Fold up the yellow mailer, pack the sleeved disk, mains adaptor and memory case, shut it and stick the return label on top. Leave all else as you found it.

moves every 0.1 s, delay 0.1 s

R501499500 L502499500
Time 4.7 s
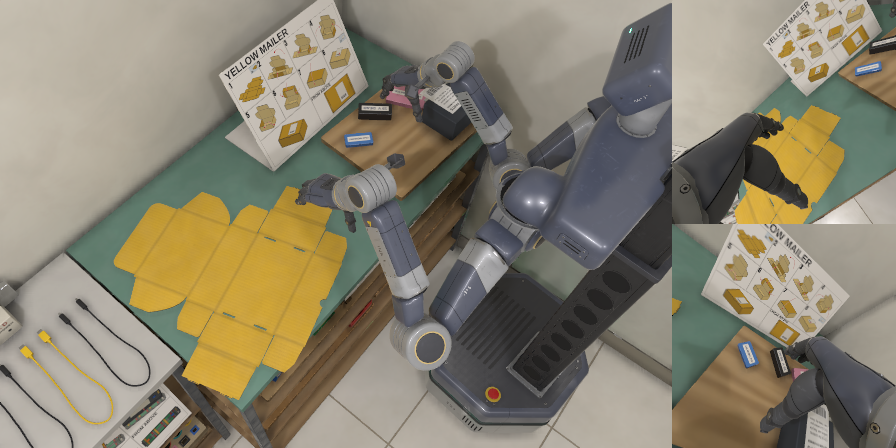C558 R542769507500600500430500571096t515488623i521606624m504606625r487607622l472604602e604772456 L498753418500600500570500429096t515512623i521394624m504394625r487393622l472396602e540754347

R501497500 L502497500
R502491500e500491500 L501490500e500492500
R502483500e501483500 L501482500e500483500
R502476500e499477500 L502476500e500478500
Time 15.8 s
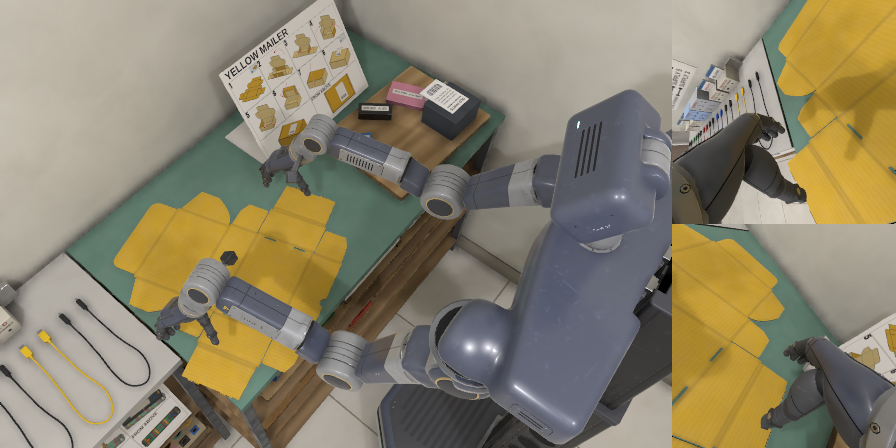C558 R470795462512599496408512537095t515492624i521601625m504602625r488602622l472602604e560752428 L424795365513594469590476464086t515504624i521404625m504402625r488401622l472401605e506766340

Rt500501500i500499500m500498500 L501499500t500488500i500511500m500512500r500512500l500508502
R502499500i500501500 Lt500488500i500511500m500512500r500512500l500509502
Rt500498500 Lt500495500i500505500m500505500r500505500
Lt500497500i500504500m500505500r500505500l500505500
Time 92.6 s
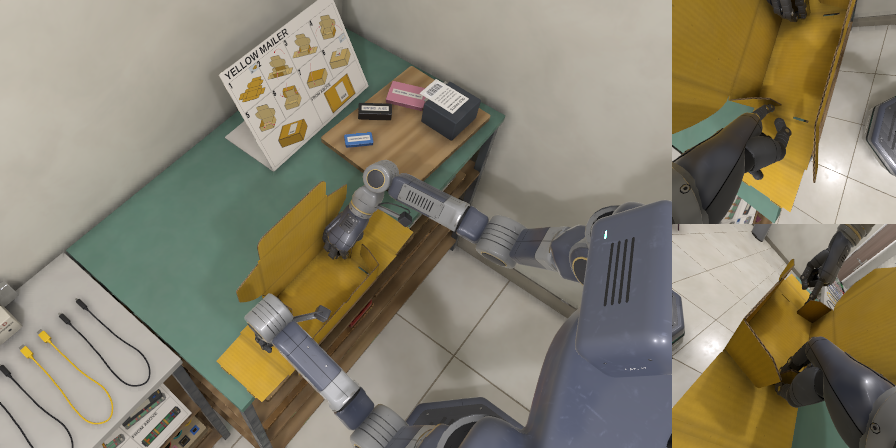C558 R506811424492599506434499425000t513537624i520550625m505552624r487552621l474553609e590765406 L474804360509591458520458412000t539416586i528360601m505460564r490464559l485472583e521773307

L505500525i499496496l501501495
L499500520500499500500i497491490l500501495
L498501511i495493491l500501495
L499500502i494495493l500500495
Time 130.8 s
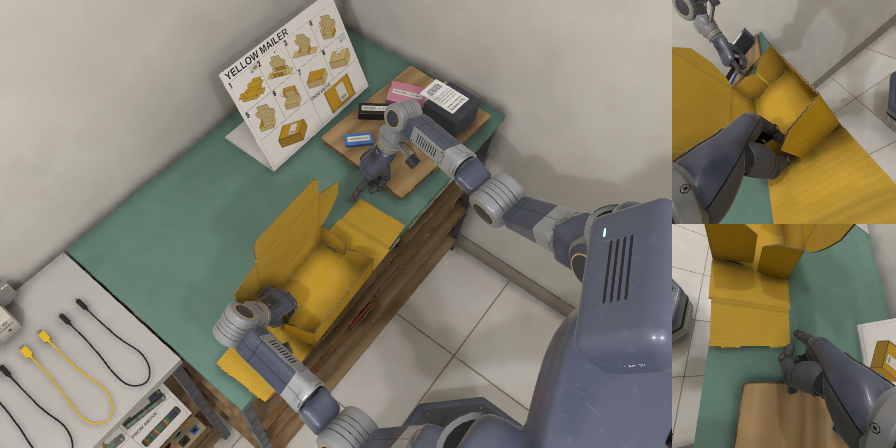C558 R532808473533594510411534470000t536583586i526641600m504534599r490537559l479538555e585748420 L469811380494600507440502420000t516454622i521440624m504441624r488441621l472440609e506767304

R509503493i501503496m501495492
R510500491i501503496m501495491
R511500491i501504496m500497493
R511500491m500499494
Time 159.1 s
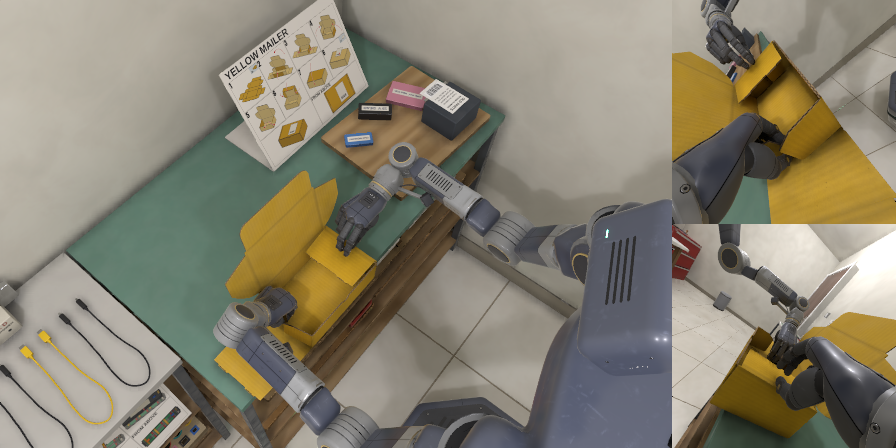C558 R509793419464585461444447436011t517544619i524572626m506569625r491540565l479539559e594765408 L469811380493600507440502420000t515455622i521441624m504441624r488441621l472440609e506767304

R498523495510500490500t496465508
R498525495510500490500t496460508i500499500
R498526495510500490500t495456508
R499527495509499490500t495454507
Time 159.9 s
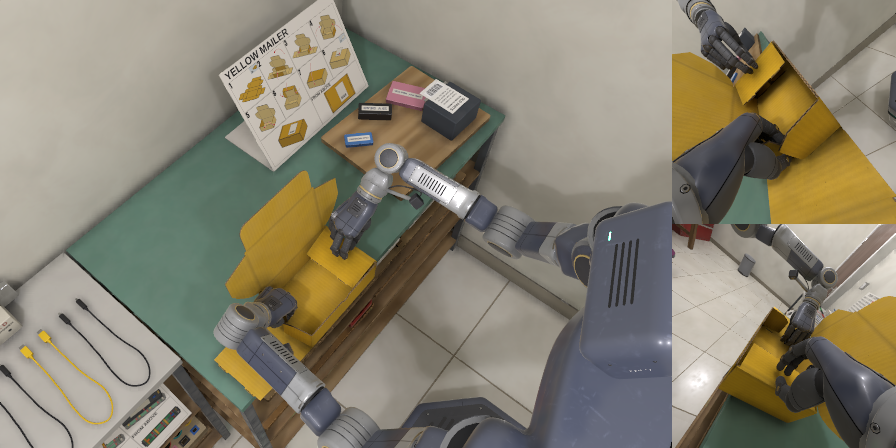C558 R508794418486598485436479426011t518543617i524568625m506568625r491540566l479539560e593763410 L469811380493599507440502420000t515454622i520440624m504440625r488441621l472440609e506766304

Rt494450506
R504529502502500497500
hold
Rt495454503
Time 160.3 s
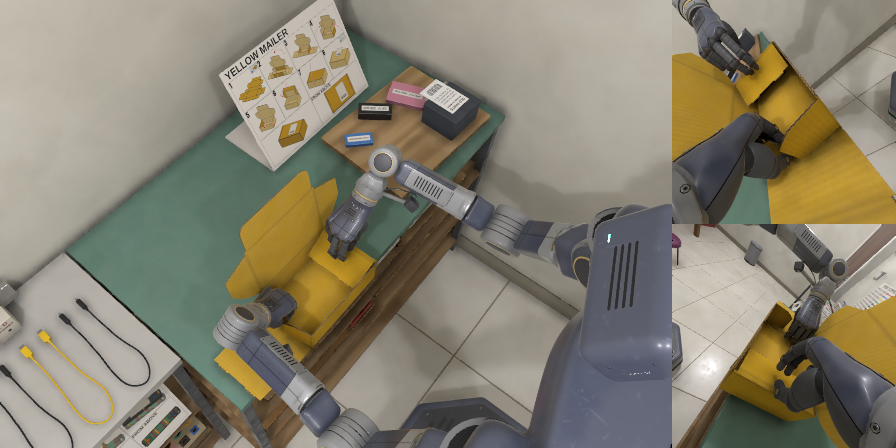C558 R507793417491599492435488425016t517538620i524568625m506568625r491540566l479539560e592762411 L469811379493599508440502420000t515454622i520439624m504440625r488440621l472440609e506767304

hold
hold
hold
hold
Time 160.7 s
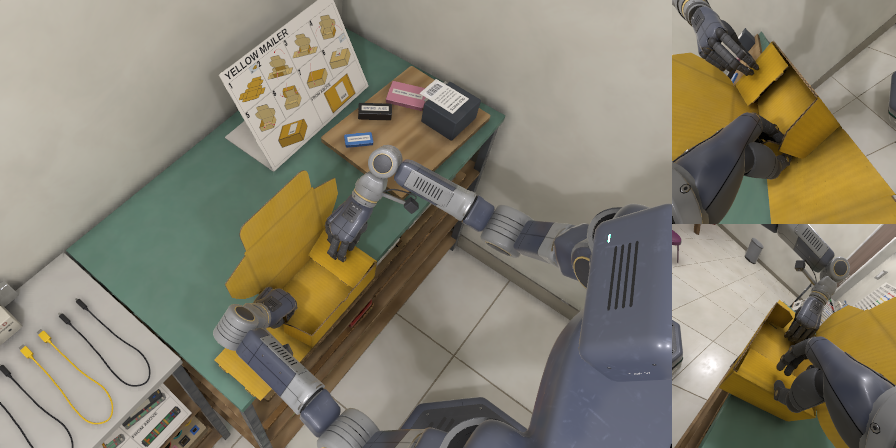C558 R507793416491599493435489425017t517537620i524568625m506568625r491540566l479539560e592762411 L469811379493599508440502420000t515454622i520439624m504440625r488440621l472440609e506767304

hold
hold
hold
hold
hold
hold
hold
hold
Lt502493498r500501500
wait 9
Rt495455503
R506527505502500495500
R504521503507500490500
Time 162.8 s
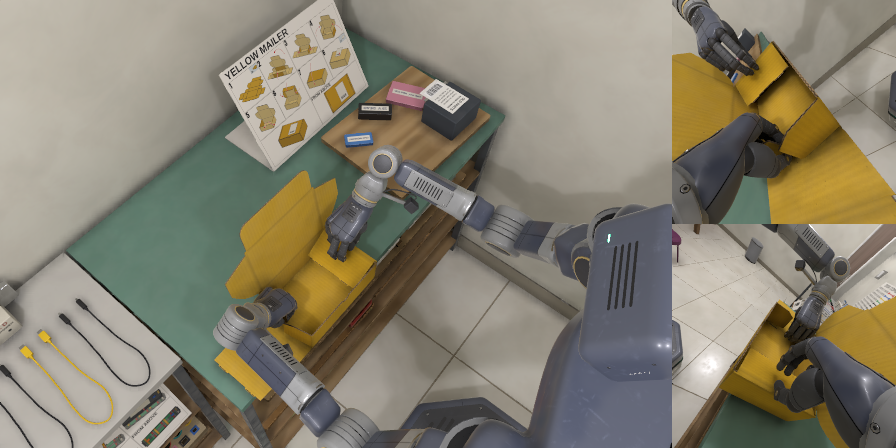C558 R507793417491599493435489425017t517537619i524568625m506568625r491540566l479539560e592762411 L469811379493599508440502420000t515454623i520439624m504440625r488440622l472440609e506767304

R503515502511500488500t497455504
R503510503513500487500t498457503
R504507504514500487500t497460502 Lt501491496r500502499
R504504504514500487500t498463501
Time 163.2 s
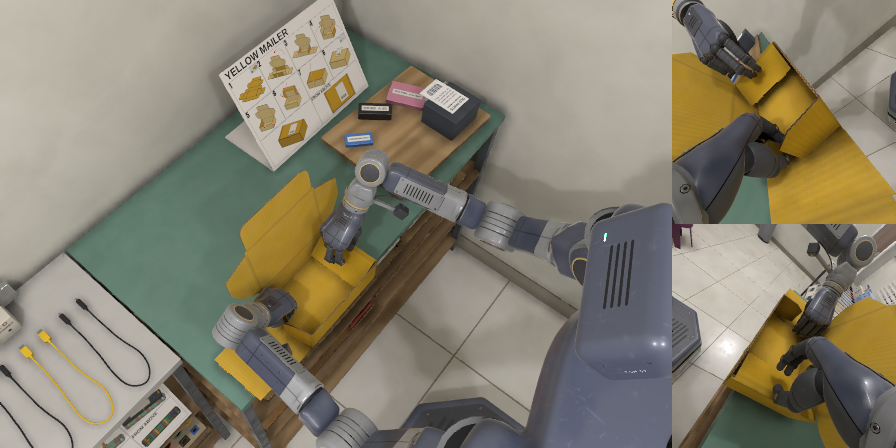C558 R506794415507599508435511425023t516530622i524568625m506568625r491540566l479539560e587759412 L469811380494600508440503420000t515453623i521439624m504440625r488440622l472440609e506767304

R504503504514501488500t498470500 Lt501492497
R500501500513501489500t500484497 Lr500501500
R498499498510500492500t501508500 L501510497498500501500r500501500
R499500499505500496500t501514501
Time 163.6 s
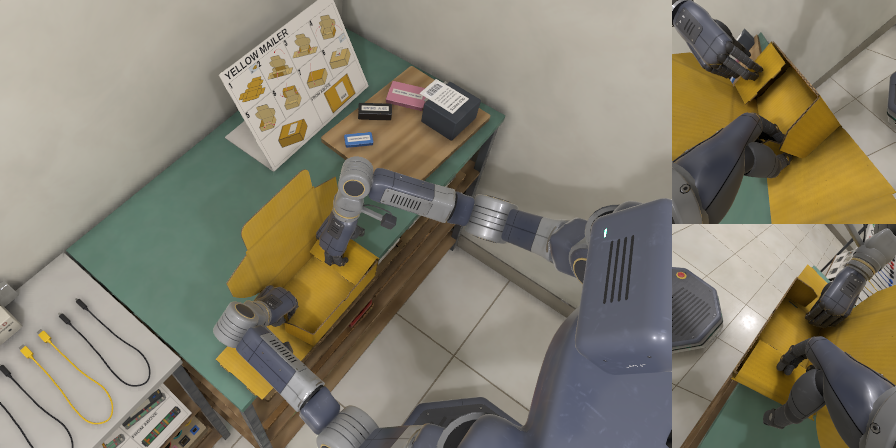C558 R507793416524593528439537430060t514495623i524568625m506570625r491540566l479539560e581754413 L469811380494600507440502420000t515453623i521440624m504440625r488441621l472440609e506767304

Rt501516501
Rt501512500
R500502500t500512500
Rt500513500e501497502
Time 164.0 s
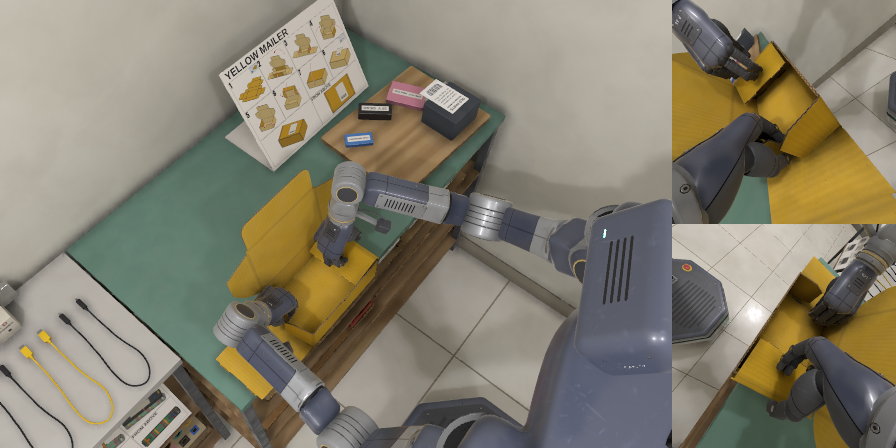C558 R507793416528591532440542432043t515511624i524569625m506569625r491540566l479539560e579753413 L469811380494600507440502420000t515453623i521439624m504440625r488440622l472440609e506767304

Rt500506500i500497500m500497500
Rt501512498i499493498m500494498r499500498l500500498
R501501501t501505499i499497499m500498499r499500499l500500499
R503500503t500493501i500511501m500512501
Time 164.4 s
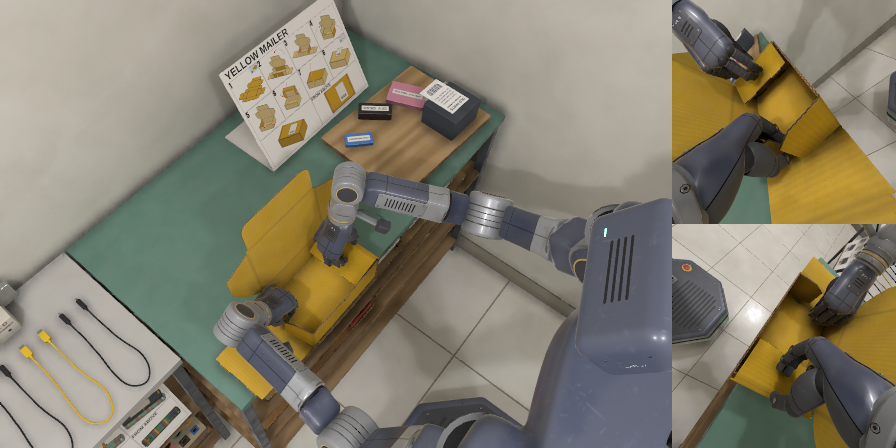C558 R507793416528591532440542432029t515523624i524566625m506566625r490540565l479539559e580752414 L469811380494600507440502420000t515453623i521439624m504440625r488440622l472440609e506766304

R504499504499500500500t499479502i501524502m500524502r500500501l500500501
R503500503t499479501i501524501m500523501r500500502
R502501502499500501500i500520499m500519500
R502501502499500501500i500509499m500514499
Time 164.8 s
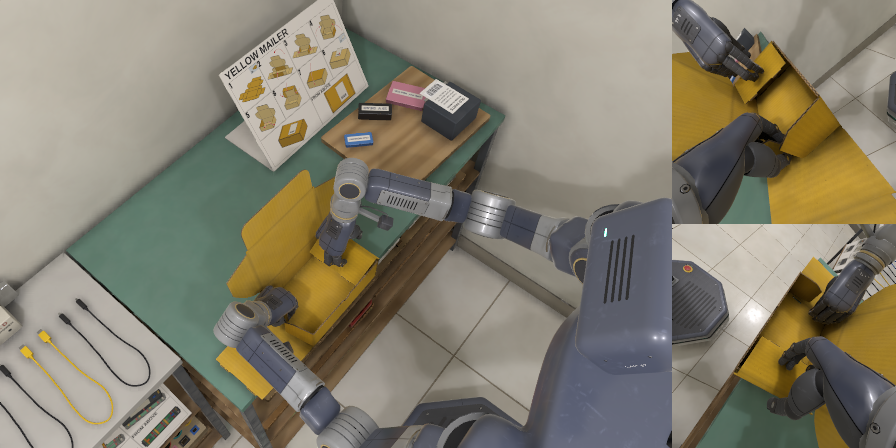C558 R508793418527591531440541432060t515509625i524585626m506583625r490540565l478539559e581752414 L469811380494600507440502420000t515453623i521439624m504440625r488440622l472440609e506766304

R503501503498500502500i500501499m500510499
R503501503497500502500i500497500
R503501503497500503500m500502500
R503501503496500503500m501500501
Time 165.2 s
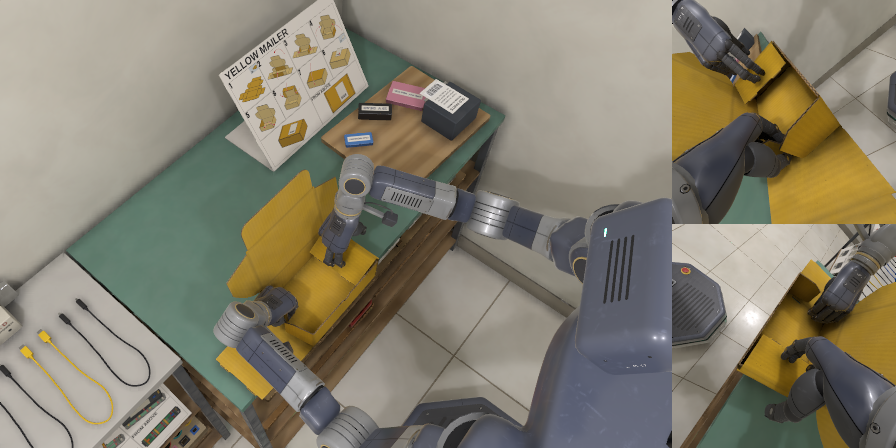C558 R509793419525593528439537430076t515503625i524591625m506596624r490540566l478539559e583753414 L469811380494600507440502420000t515453623i521439624m504440625r488440622l472440609e506766304

R503501503495500504500m501498501
R503502504495500504500m501496501
R504502504494500505500m500494501
R504503505493500506500m500493501
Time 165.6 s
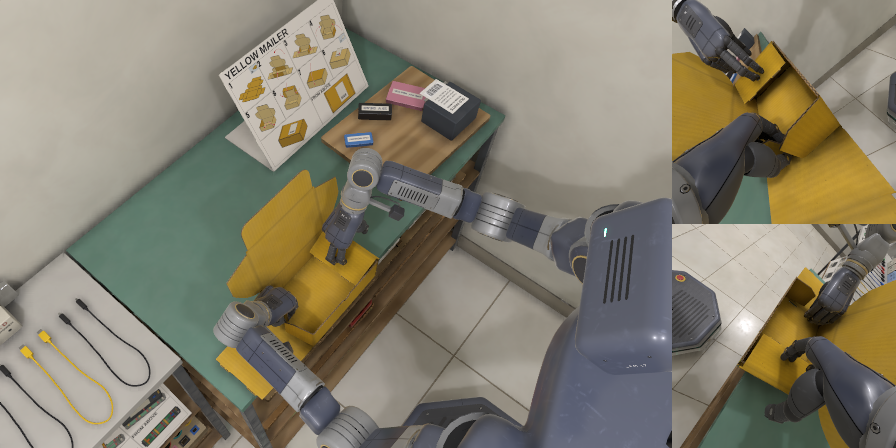C558 R510793420518596521437528428076t515503625i524590625m507597625r490540566l478539559e586756414 L469811380494600507440502420000t515453623i521439624m504440625r488440622l472440609e506766304

R504504504491500508500m499493500
R504506504490500509500m499493500
R503507503488500510500m499494500
R502508503487500511500m500494500
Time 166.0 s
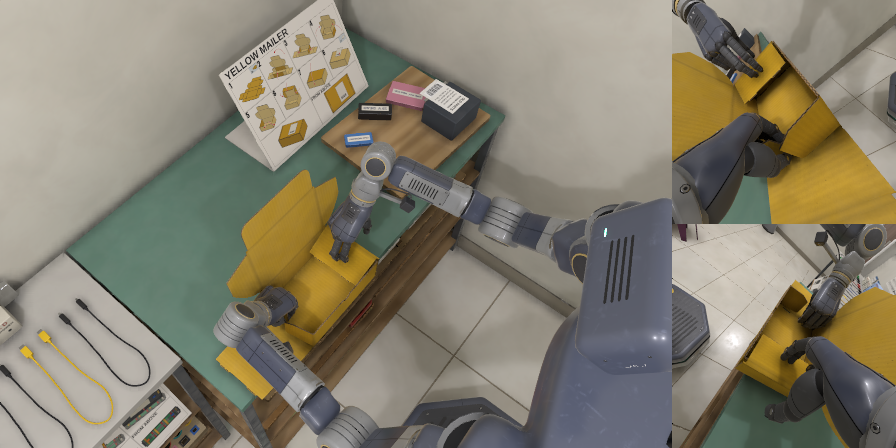C558 R511794421506599508434510425074t515503625i524590625m506593625r490540566l478539559e591759413 L469811380494600507440502420000t515453623i521439624m504440625r488440622l472440609e506766304

R502508503487500511500m500494500
R501507502488500510500
R501507501489500509500
R501507501490500509500
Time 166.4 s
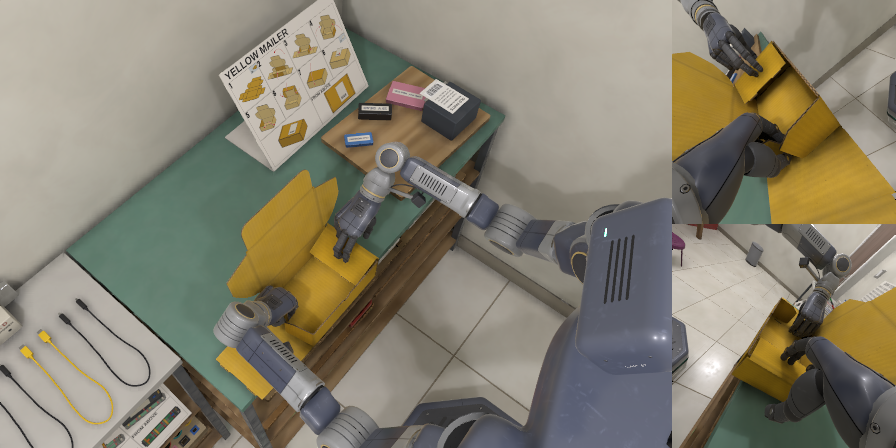C558 R512797422490599488435485425072t515503625i524590625m506591625r490540566l478539559e595763410 L469811380494600507440502420000t515453623i521439624m504440625r488440622l472440609e506766304

R500506500493501506500
R500503500497500502500
hold
R499501499500500500500
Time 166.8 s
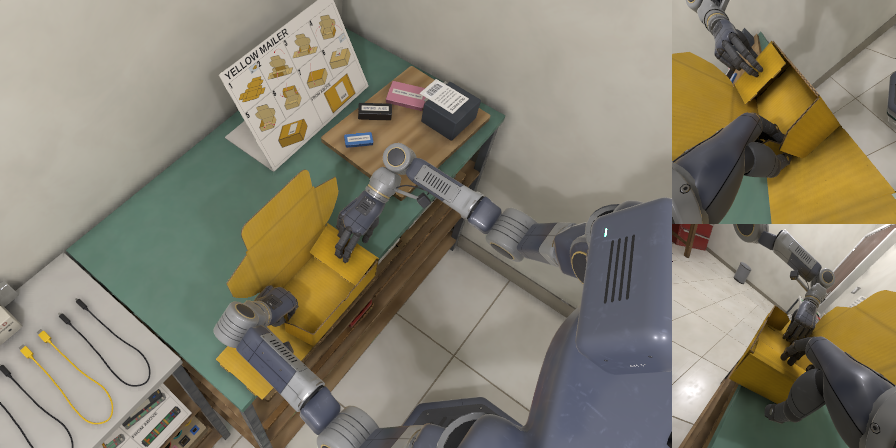C558 R512799421480595478437470428072t515503625i524590625m506590625r490540566l478539559e596764409 L469811380494600507440502420000t515453623i521439624m504440625r488440622l472440609e506766304

Rt500501500i500497500m500497500
R499501498500500500500t500509500i500489500m500499500
R498501497499500501500t500511500i500487500m500501500
R497501497498500502500t500511500i500501500m500501500
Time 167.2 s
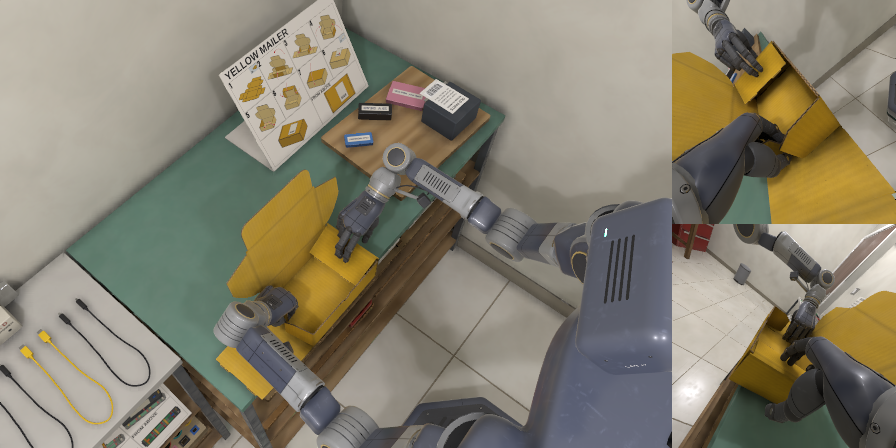C558 R511799421480595477437470428068t515506625i524588625m506589625r490540566l478539559e596765409 L469811380494600507440502420000t515453623i521439624m504440625r488440622l472440609e506766304

R498501497498500502500t500510500i500503500
R498500497498500501500t500509500
R497500497t500509500
R497499497t500500499i500496500m500497500r500500499
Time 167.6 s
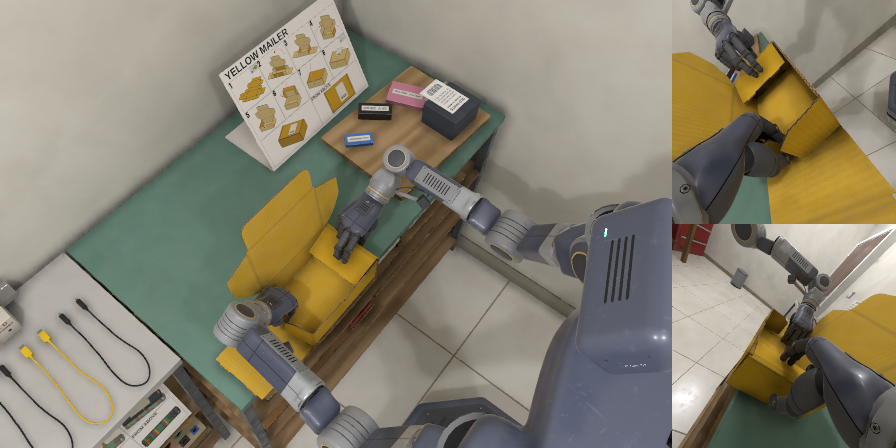C558 R510799420477594474438465429055t515519625i524588625m506590625r490540566l478539559e595765408 L469811380494600507440502420000t515453623i521439624m504440625r488441622l472440609e506766304

R497499497t500500499i500495500m500496500r500501498l501500499
R497500496501500499500t500502499i499492500m500493500r500500497l501500498
R498501496502500499500r500501498
R498502497503500498500t501504500r500500498l500500498
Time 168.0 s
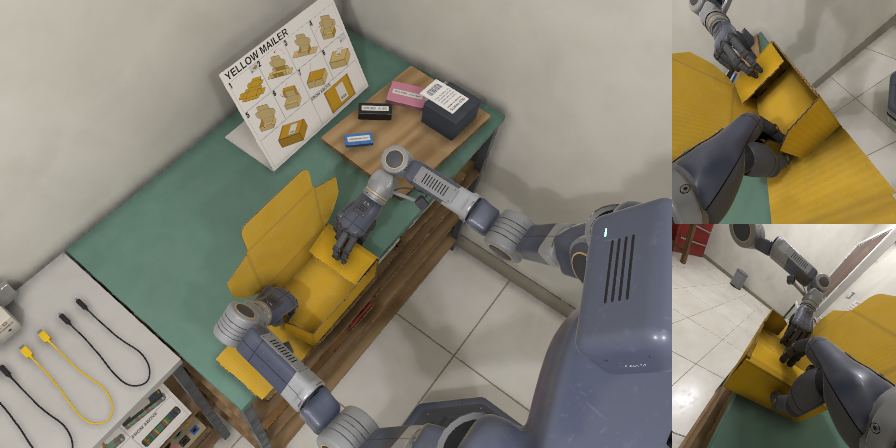C558 R509799419478594474438466429049t515521624i524584625m506586625r490540565l479539558e595765408 L469811380494600507440502420000t515453623i521439624m504440625r488441622l472440609e506766304

R498502498504500496500t501505500i500497500
R498502498505500495500t501505499m500498500
R499503499507500494500t501505499i500496500m500497500
R499503499508500493500
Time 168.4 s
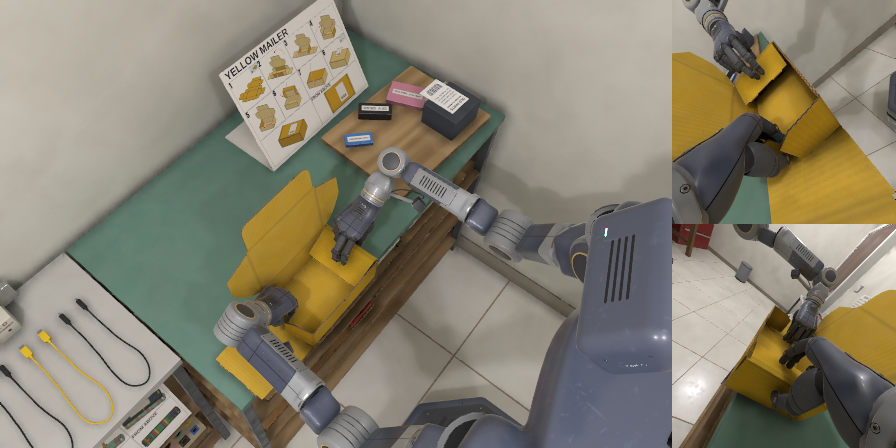C558 R509799419483596480437473427044t515523624i523582625m506583625r490540563l479539557e594765408 L469811380494600507440502420000t515453623i521439624m504440625r488441622l472440609e506766304

R499503498509500492500i500496500
R499503499507500494500t500503500m500498500
R499502499t500503500i500497500m500498500
Rt500504500i500497500m500498500e501499503
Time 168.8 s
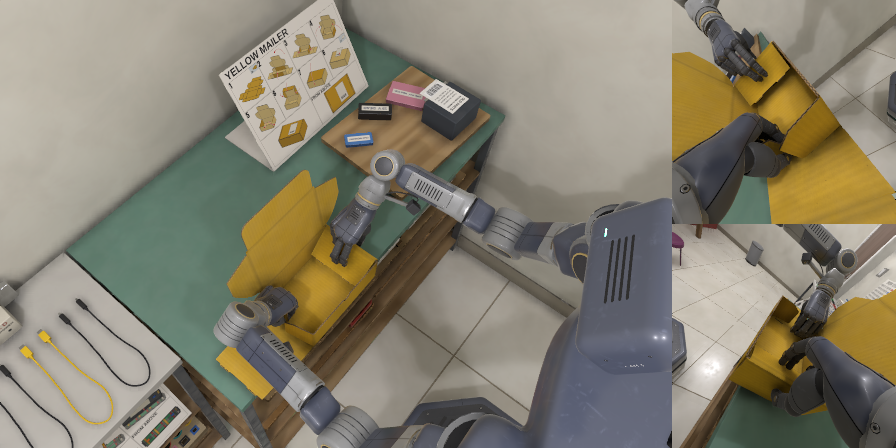C558 R509800419492599491435489425040t515526623i524579625m506581625r490540563l479539557e593763409 L469811380494600507440502420000t515453623i521439624m504440625r488441622l472440609e506766304

Ri500497500m500498500
Rt500505499m500498499
Ri500496499m500497499
R500501500501500500500
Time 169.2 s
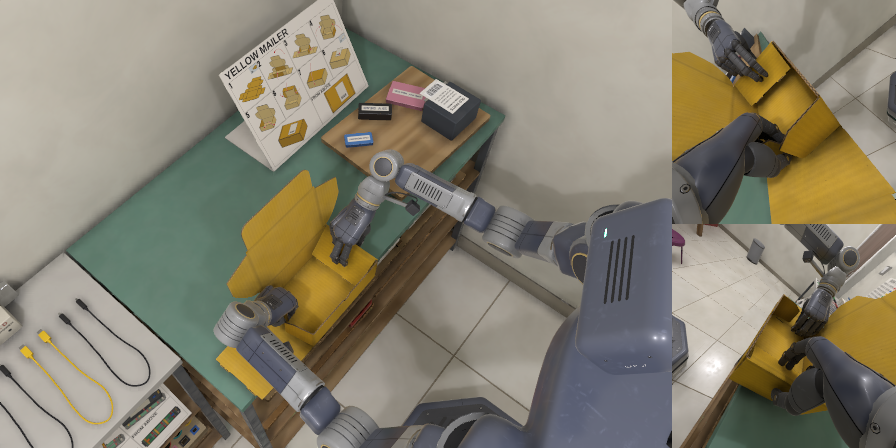C558 R509801419493599492435489425038t515526624i524578625m507580625r490540563l479539557e593763410 L469811380494600507440502420000t515453623i521439624m504440625r488441622l472440609e506767304

R500501500501500499500t500506499i500496500
R500501501501500499500r500501500
R500501501501500499500
R500501501501500499500i500495499m500497500
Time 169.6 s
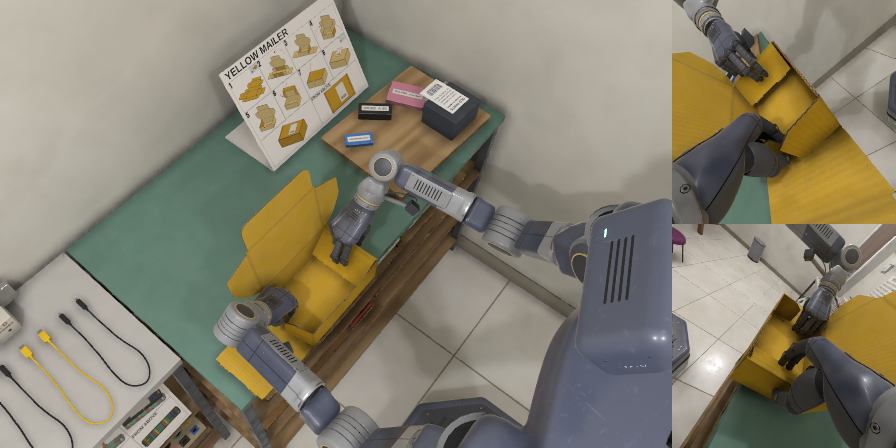C558 R509801419494600493435491425036t515528623i524578625m507579625r490540563l479539557e593763410 L469811380494600507440502420000t515453623i521439624m504440625r488441622l472440609e506767304

R499501501501500499500
R499501502501500499500
R500501502501500499500m499497500r500500499
R500501502t499504500i499496500
